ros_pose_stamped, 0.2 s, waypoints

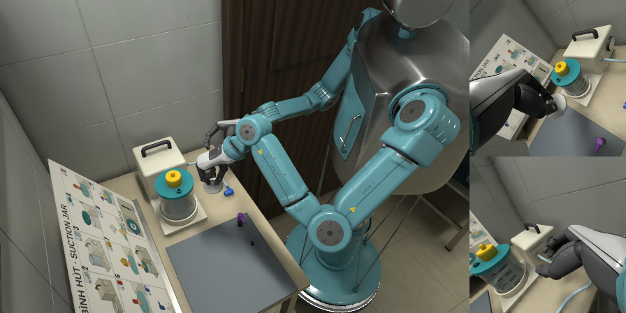R 542 -3 920, 47 73 -50, 84 -54 0, 30, tips 15 24 124, 21 70 125, 4 70 126. L 516 215 1000, -1 0 -100, -99 -12 1, 0, tips 16 -36 124, 16 -58 126, 7 -44 63. Base. Camera 419 806 1687, 4 -71 -70, -100 -7 1
right_pose: {position: {x: 0.5424, y: -0.0026, z: 0.9203}, orientation: {x: -0.761, y: -0.415, z: -0.438, w: 0.239}}
right_gripper: {position: 0.0302}
right_thumb: {thumb_x: 0.0152, thumb_y: 0.0244, thumb_z: 0.1245}
right_index: {index_x: 0.0211, index_y: 0.0696, index_z: 0.1254}
right_middle: {middle_x: 0.0042, middle_y: 0.0695, middle_z: 0.1256}
left_pose: {position: {x: 0.5157, y: 0.2146, z: 1.0000}, orientation: {x: 0.749, y: -0.663, z: -0.002, w: 0.003}}
left_gripper: {position: 0.0004}
left_thumb: {thumb_x: 0.0155, thumb_y: -0.0358, thumb_z: 0.1241}
left_index: {index_x: 0.0158, index_y: -0.0580, index_z: 0.1256}
left_middle: {middle_x: 0.0066, middle_y: -0.0444, middle_z: 0.0631}
base: {forward: 0.0000, left: 0.0000, turn_left: 0.000}

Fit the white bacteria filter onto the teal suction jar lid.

right_pose: {position: {x: 0.5422, y: -0.0026, z: 0.9202}, orientation: {x: -0.761, y: -0.415, z: -0.438, w: 0.239}}
right_gripper: {position: 0.0306}
right_thumb: {thumb_x: 0.0147, thumb_y: 0.0248, thumb_z: 0.1244}
right_index: {index_x: 0.0210, index_y: 0.0697, index_z: 0.1254}
right_middle: {middle_x: 0.0042, middle_y: 0.0697, middle_z: 0.1257}
left_pose: {position: {x: 0.5584, y: 0.1966, z: 1.0232}, orientation: {x: 0.749, y: -0.663, z: 0.001, w: 0.000}}
left_gripper: {position: 0.0000}
left_thumb: {thumb_x: 0.0163, thumb_y: -0.0440, thumb_z: 0.1219}
left_index: {index_x: 0.0166, index_y: -0.0509, index_z: 0.1228}
left_middle: {middle_x: 0.0065, middle_y: -0.0444, middle_z: 0.0630}
base: {forward: 0.0000, left: 0.0001, turn_left: 0.000}
